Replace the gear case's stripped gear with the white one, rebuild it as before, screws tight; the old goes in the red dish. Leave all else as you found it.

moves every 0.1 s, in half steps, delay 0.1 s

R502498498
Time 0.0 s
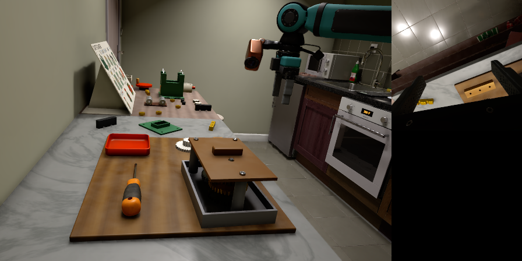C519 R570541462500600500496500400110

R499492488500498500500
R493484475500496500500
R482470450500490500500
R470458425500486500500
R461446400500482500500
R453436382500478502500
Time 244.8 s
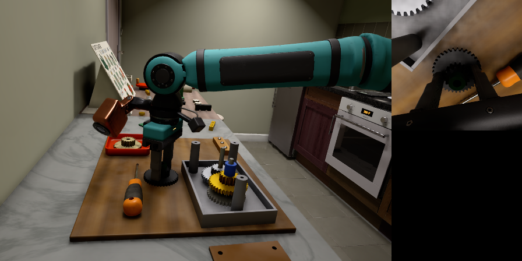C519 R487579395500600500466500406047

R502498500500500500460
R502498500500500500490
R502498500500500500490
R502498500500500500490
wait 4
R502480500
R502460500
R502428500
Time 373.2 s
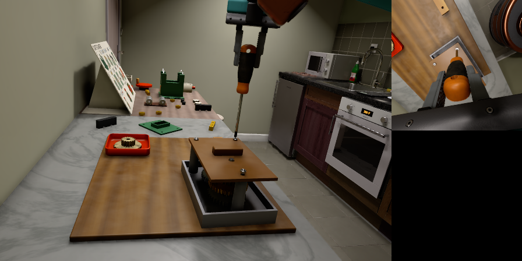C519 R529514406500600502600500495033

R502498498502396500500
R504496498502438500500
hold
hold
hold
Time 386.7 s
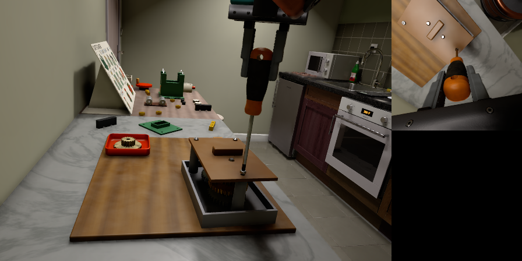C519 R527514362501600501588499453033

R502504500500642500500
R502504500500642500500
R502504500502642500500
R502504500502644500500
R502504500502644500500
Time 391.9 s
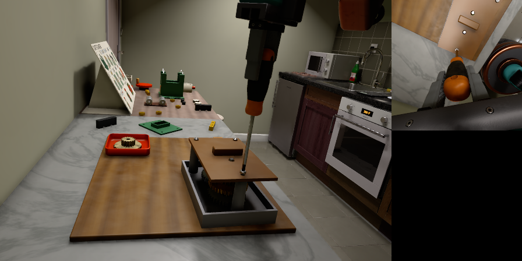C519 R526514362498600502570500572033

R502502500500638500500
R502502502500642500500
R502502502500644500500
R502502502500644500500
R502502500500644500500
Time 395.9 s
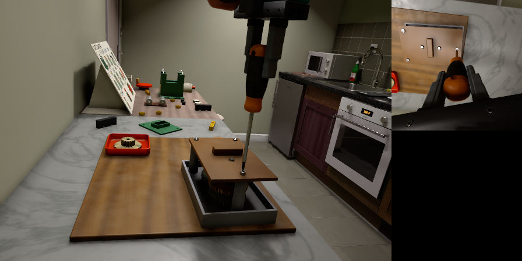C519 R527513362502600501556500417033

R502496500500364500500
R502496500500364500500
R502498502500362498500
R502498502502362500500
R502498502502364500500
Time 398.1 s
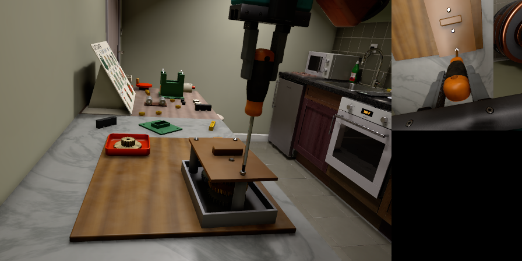C519 R526515362500600502599500514033

R502502502500642500500
R502502502500642500500
R502502500500644500500
R504502500502642500500
R504502500502642500500
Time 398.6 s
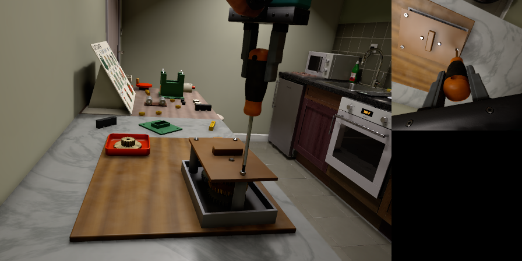C519 R526515362502600501562499421033

R502502500502642500500
R502502500500642500500
R502502500502642500500
R502502500502642500500
R502502500502642500500
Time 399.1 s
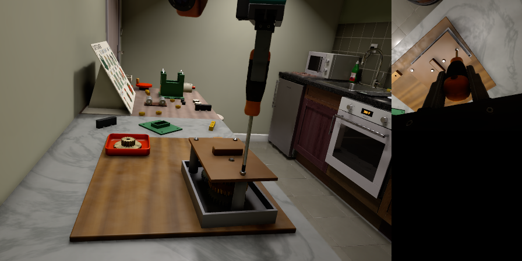C519 R527515362502600498464499407033

R502502500502642500500
R502502500502642500500
R502502500502644500500
R502502502500644500500
R500502502500642500500
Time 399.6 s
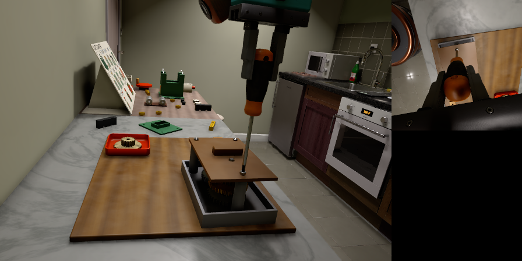C519 R527515362500600497401499485033

R500502502500642500500
R500502500502636498500
R500494500502600498500
R502484500502550500500
R502482502500480500500
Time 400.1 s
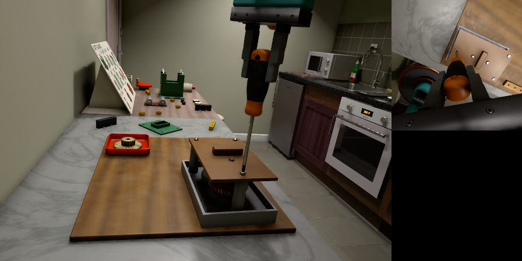C519 R526515362498600498428500569033

R504486502500422500500
R504494500500382500500
R502498500500368500500
R502498500500366502500
R502496500500364502500
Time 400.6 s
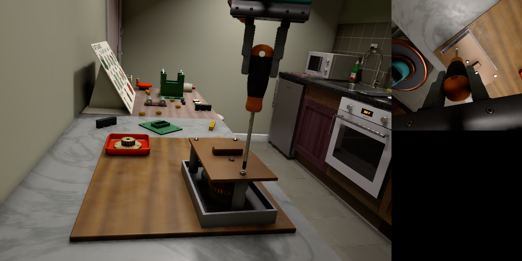C519 R526513362500600498401500513033

R504498500500364502500
R504498500500364500500
R504498502500364500500
R502498502500364500500
R502496502498364500500
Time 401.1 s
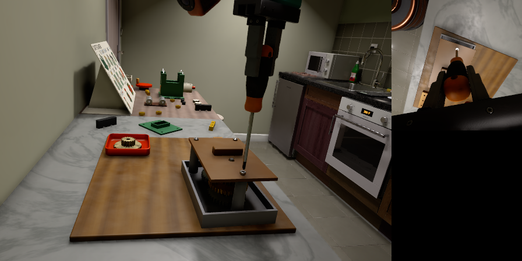C519 R527513362502600499435500424033

R502496500498364500500
R502498500498364500500
R502498500500364500500
R502498502500364500500
R502498502500364500500
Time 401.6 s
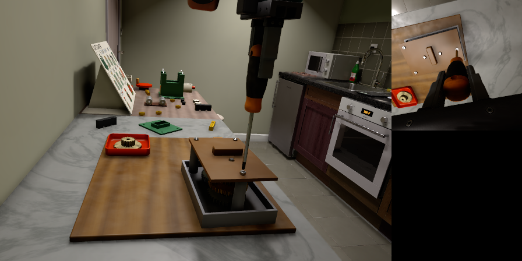C519 R527513362502600501529500404033

R502498502500364500500
R502498502500362500500
R502496500500362500500
R502498500500364498500
R502498500500364498500
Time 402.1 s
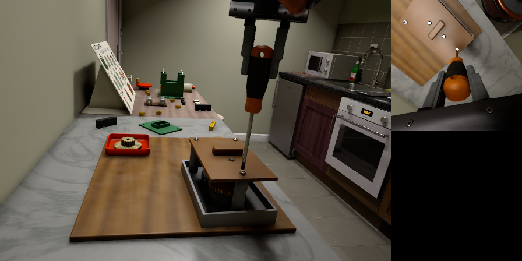C519 R526513362500600502597500474033

R502498502500364498500
R502496502500364500500
R502496502500364500500
R502496500500396500500
R502498500500438500500
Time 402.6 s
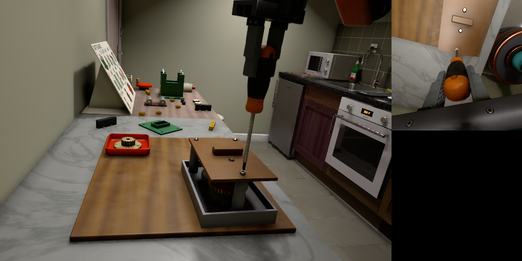C519 R526513362499600501574500567033

hold
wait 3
R502498500
R502500500
R502506500502504502500
R502510500502516502500
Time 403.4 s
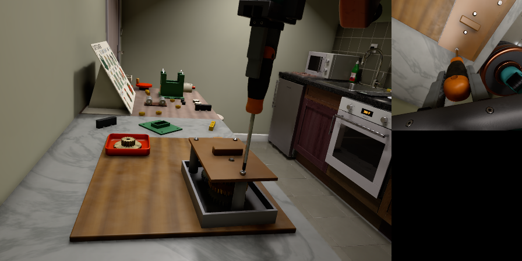C519 R526514362499600501562500579033

R504508502500556500500
R502504502500598500500
R502502502500628500500
R502502500500638500500
R502502502500640500500
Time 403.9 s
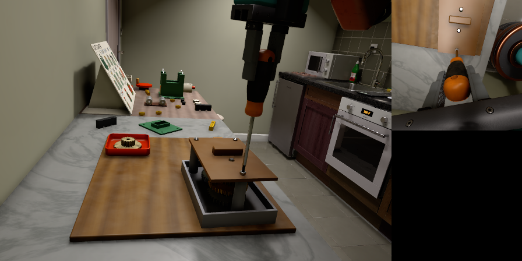C519 R526515362499600502590500543033

R502502502500642500500
R502502502500642500500
R502502502500642500500
R504502502500642502500
R504502500500644502500
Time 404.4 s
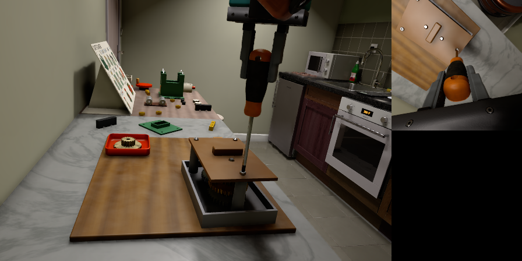C519 R526515362502600502583499445033

R502502500500644500500
R502502500500642500500
R502502500500642500500
R502502500502642500500
R502502500502642500500
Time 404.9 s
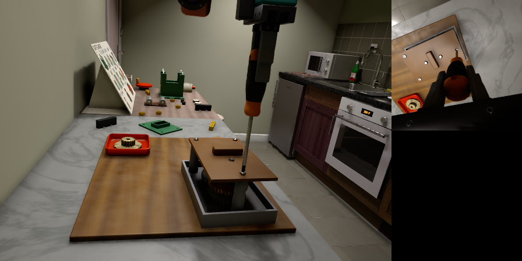C519 R527515362502600499494499400033

R502502500502642500500
R502502500502642500500
R502502500502642500500
R500502500502642500500
R500502500500642500500
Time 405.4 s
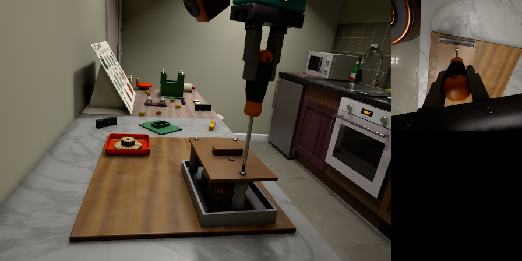C519 R527515362500600497411499455033

R502502500500644500500
R502502502500644500500
R502502500500638500500
R500494500500600498500
R500484500502550498500
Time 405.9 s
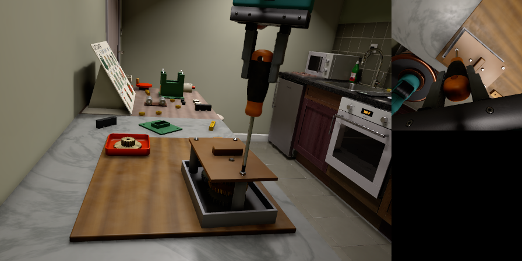C519 R527515362497600498416499554033

R500482500502480498500
R504486502500422500500
R504494502500382500500
R504496502500368502500
R502498500500364502500
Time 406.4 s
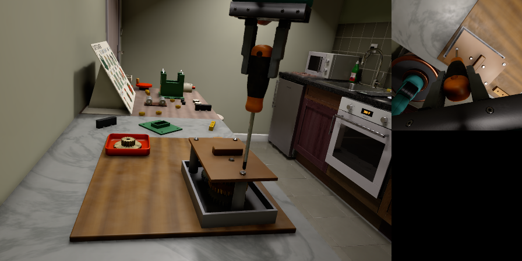C519 R527513362499600498409500542033

R502496500500364502500
R502498500500364500500
R504498500500364500500
R504498500500364500500
R504498502498364500500
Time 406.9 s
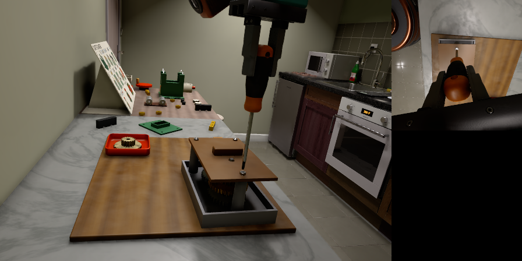C519 R526513362501600498416500446033

R502498502498364500500
R502498502498364500500
R502498500500364500500
R502496500500364500500
R502498500500364500500
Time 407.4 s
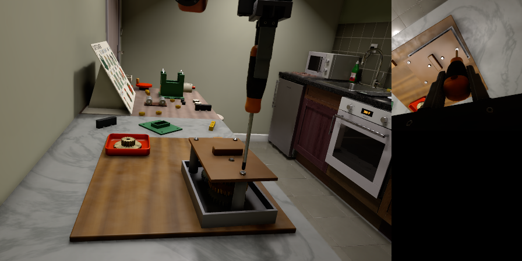C519 R527513362502600500500500400033

R502498502498364500500
R502498502500364500500
R502496502500364500500
R502498500500362500500
R502498500500362498500
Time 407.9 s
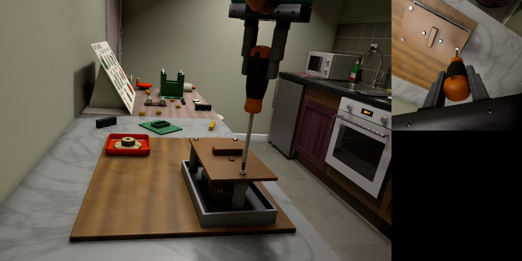C519 R527514362501600502584500446033

R502498502500364500500
R502496502500364500500
R502496502500364500500
R502496500502364500500
R502498500502396500500
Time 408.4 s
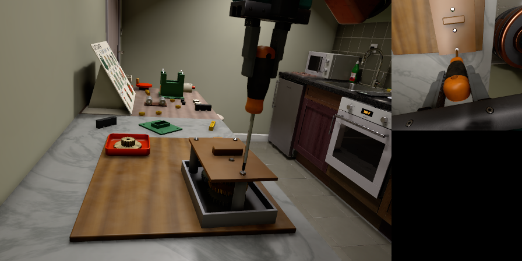C519 R527514362499600502590500543033

R502498500502438500500
hold
hold
hold
hold
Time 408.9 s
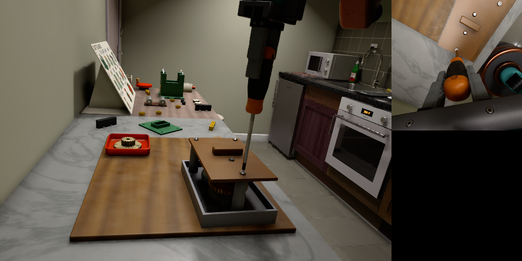C519 R526514362498600502561499579033

hold
R502500500
R502506500500506500500
R502510500500518500500
R504508502500556500500
R504502502500596500500
R504502502500626500500
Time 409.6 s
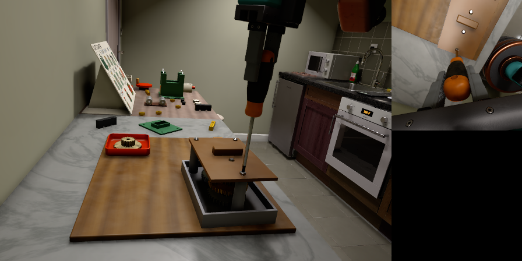C519 R526515362499600502574500567033

R502502502500638500500
R502502502500640500500
R502502502500642500500
R502502502500642500500
R502502502500642500500
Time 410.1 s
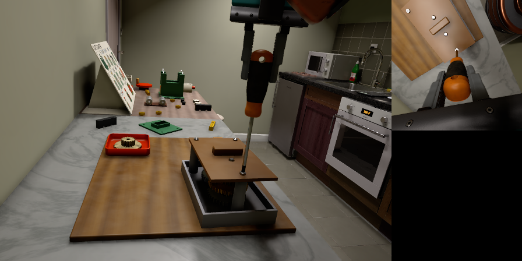C519 R527515362501600502596499473033

R502502502500642500500
R504502500500642500500
R504502500502642500500
R504502500502642500500
R502502500502642500500
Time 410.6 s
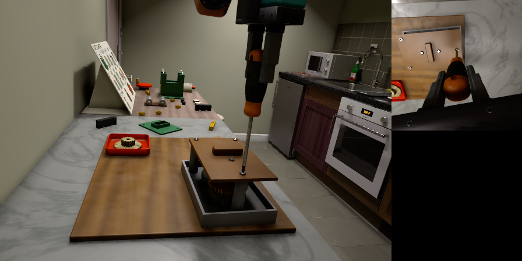C519 R527515362502600500525499403033

R502502500502642500500
R502502500502642500500
R502502500502642500500
R502502500500642500500
R502502500500642500500
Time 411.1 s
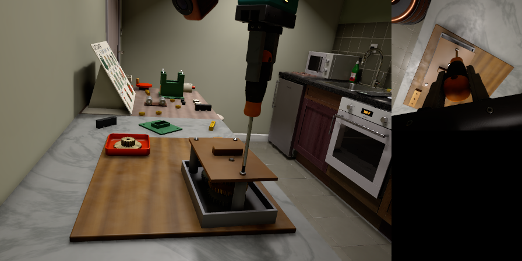C519 R527515362501600497429499430033

R502502500500642500500
R500502500502642498500
R500502500500642498500
R500502500500642498500
R502500500500636500500
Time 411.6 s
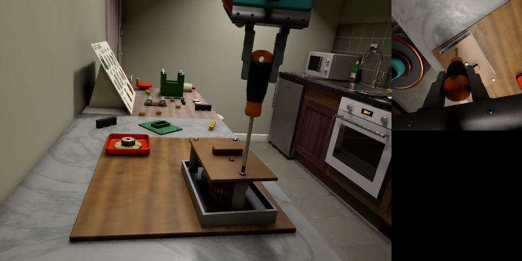C519 R527515362499600497403499526033

R502492500500600500500
R502484500500550500500
R502482502500478500500
R502488502500418500500
R502494500500378500500
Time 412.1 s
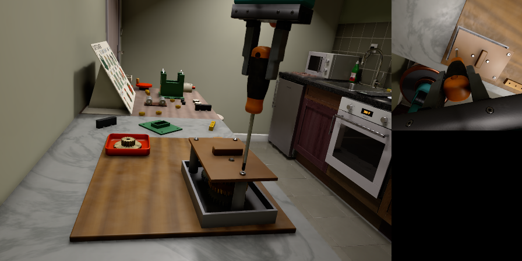C519 R527514362498600498423499564033

R502498500502364500500
R504496500500362502500
R504496500500362502500
R504496502500362502500
R502498500500360500500
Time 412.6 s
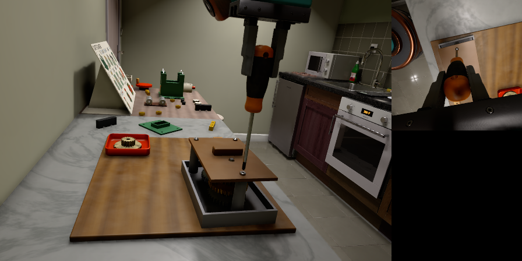C519 R527513362500600498404500471033

R502498500500360500500
R502498500500360500500
R504498502500360500500
R504498502498360500500
R502498502498360500500
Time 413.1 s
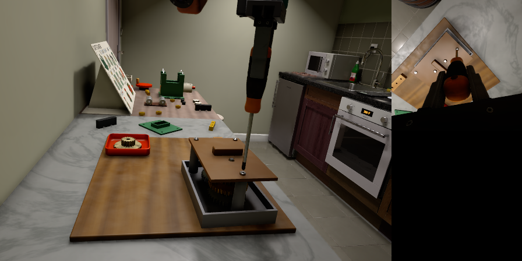C519 R527514362502600500476500403033

R502498500498360500500
R502498500500360500500
R502498500500366500500
R502498502500402500500
R502498502
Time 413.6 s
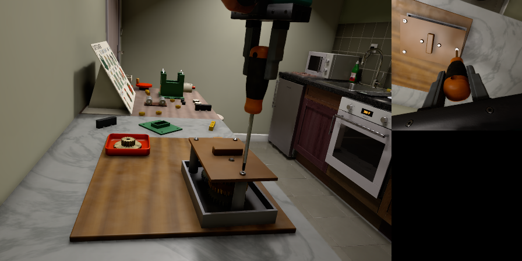C519 R527514362502600501569500428033

R502498502500482500500
hold
R502498500500498500500
hold
hold
hold
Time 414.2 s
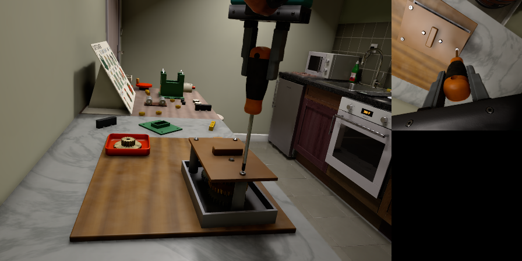C519 R527514362502600502579500439033

R504500502
R504506502500506500500
R504512502500518500500
R502510500500554500500
R502504500500594500500
R502504500500622498500
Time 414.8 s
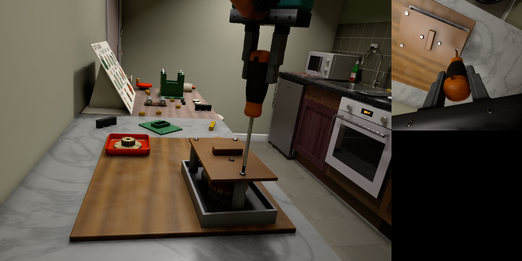C519 R527515362502600501567500426033

R502504500500634498500
R502504500500638500500
R502504500500638500500
R502504500500638500500
R502504500500638500500
